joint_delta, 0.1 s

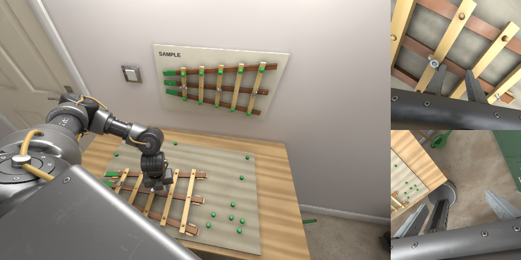R joints -29 140 46 109 -77 41 146, 454 -358 539, 0 0 -100, 0 -100 0, 110. L joints 55 57 -98 118 -64 -33 7, 321 346 57, 0 0 -100, 68 -74 0, 37. Torso joints 925. Base. Head 33 47. Camera 119 43 781, 58 37 -73, 54 -84 0

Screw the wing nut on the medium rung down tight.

R500500501501500500501500 L482517500525507479563500 B500500500
